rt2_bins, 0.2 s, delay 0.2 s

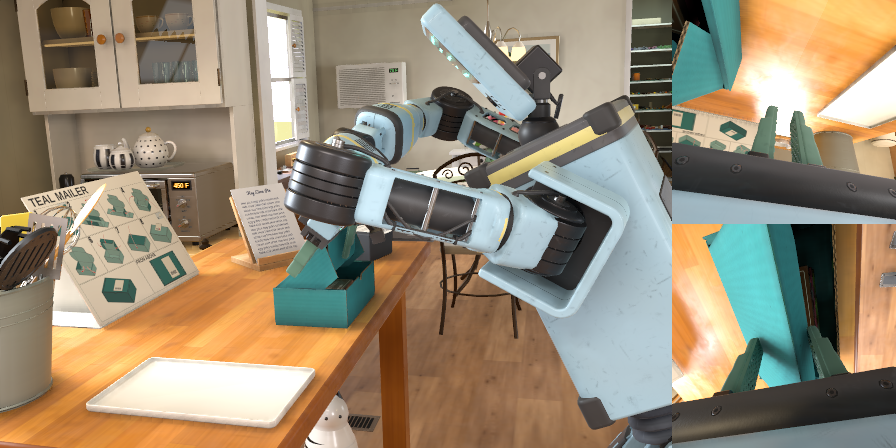R 518 19 1041, 25 4 -97, -95 -18 -25, 51. L 495 208 1050, 59 14 -79, -22 98 1, 16. Base. Camera -120 1285 1365, 44 -88 -19, -90 -43 -5

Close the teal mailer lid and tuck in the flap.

0 122 127 122 128 129 128 139 128 128 128 128 128 128 218 128 128 128
